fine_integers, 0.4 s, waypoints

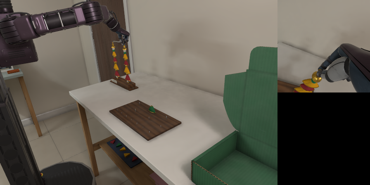R 616 23 292, 4 26 -96, 99 -11 1, 0, tips 12 34 104, 14 44 106, 6 38 52, -9 35 47, -19 35 42. Base. Camera 110 -1112 458, 42 83 -38, 87 -48 -9
61590,2321,29181,-21962,-19757,-3097,0,1237,3435,10446,1437,4377,10574,563,3835,5239,-879,3510,4688,-1888,3550,4244,0,0,0

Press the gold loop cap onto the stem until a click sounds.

61719,2270,29174,-21972,-19720,-2937,0,1384,4640,10011,1624,3048,10048,565,3837,5230,-846,3480,4709,-1796,3503,4283,4,23,0
